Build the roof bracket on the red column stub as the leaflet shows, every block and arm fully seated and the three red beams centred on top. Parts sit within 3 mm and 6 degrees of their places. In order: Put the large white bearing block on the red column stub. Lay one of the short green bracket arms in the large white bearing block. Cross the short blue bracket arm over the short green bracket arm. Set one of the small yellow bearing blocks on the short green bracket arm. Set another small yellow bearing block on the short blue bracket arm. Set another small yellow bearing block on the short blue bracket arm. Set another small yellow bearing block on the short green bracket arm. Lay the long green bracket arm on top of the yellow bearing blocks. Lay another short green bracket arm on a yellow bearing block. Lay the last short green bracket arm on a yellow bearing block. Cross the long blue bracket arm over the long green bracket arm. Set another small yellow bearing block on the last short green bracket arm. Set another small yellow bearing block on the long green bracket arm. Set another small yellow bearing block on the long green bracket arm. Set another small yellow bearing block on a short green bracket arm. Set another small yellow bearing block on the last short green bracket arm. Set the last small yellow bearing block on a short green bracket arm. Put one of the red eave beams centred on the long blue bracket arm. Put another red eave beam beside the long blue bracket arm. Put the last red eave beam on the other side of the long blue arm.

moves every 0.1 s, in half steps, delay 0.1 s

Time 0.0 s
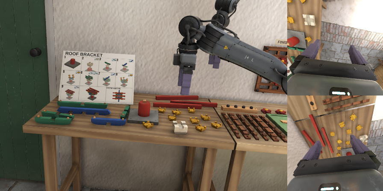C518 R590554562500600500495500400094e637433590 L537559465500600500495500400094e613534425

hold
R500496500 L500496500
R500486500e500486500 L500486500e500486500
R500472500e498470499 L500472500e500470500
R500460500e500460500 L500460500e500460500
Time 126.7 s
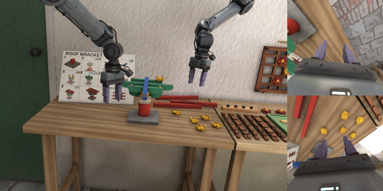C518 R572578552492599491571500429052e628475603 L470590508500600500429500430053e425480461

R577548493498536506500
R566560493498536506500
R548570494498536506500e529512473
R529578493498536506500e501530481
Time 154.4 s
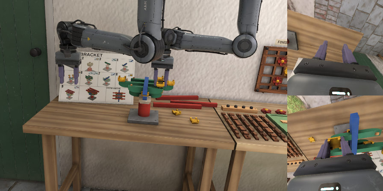C518 R522573525500600500400500505035e604522515 L423572508500600500400500495049e503523464

R500508500
R500508500
hold
hold
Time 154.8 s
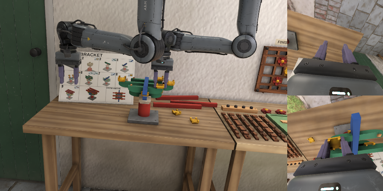C518 R522575525500600500400500505035e605522517 L423572508500600500400500495049e503523464

hold
hold
R500500500500502500517
hold
hold
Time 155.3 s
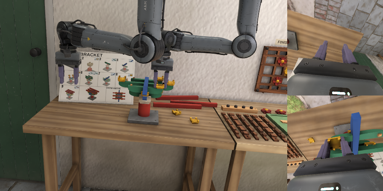C518 R522575525500600500400500505035e605522517 L423572508500600500400500495049e503523464

hold
hold
hold
hold
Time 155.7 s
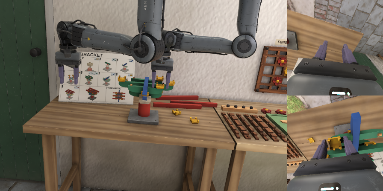C518 R522575525500600500400500505052e605522517 L423572508500600500400500495049e503523464

hold
R501486498e495496481
R502470501500498500500e493494465
R508456506502494501500e500490454
R522448516504490500500e506488448
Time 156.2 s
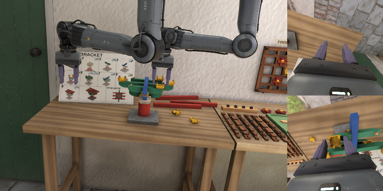C518 R522571525500600500400500504052e604521513 L423572508500600500400500495049e503523464

R541456530506486500500e519486454
R559472544506482500500
R576488556507480499500
R581502560509480499500
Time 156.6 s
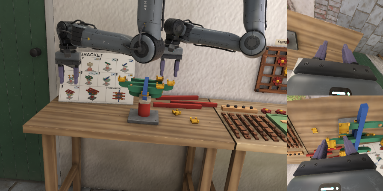C518 R533562533499600504400500492052e608518503 L423572508500600500400500495049e503523464

R577514560508482501500e560492506
R568526559506482500500e555494519
R554542551506482500500e567500558
R540554545506484502500e580502609
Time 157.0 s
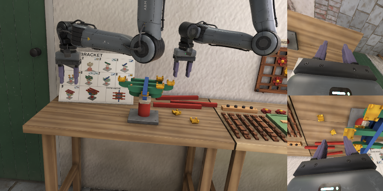C518 R549567545498600509403500478052e622517504 L423572508500600500400500495049e503523464

R524558536506486502500e573498652
R509560525506486502500e554486687
R504562521504486502500e536466699
R503568519502488501500e516452669
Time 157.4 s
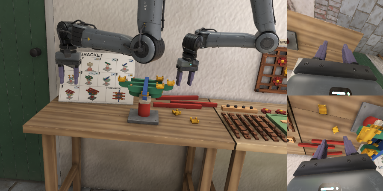C518 R554580553495599514406500466052e637516536 L423572508500600500400500495049e503523464

R499570513504488502500e497458620
R494572510503486503500
R490578513503484503500
R489576515505484504500
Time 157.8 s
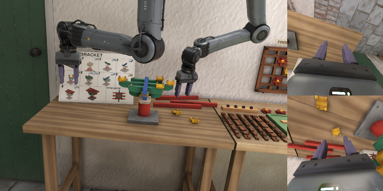C518 R554596556493598516410500457052e637507565 L423572508500600500400500495049e503523464

R489564511505488504500
R492548508503492503500
R496530505
R497518503
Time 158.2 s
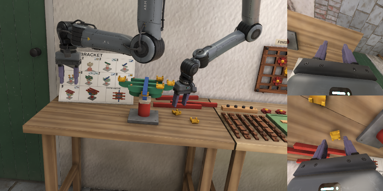C518 R552609559489598518414500450052e631507572 L423572508499600500400499495049e503523464

hold
hold
hold
hold
R499512502
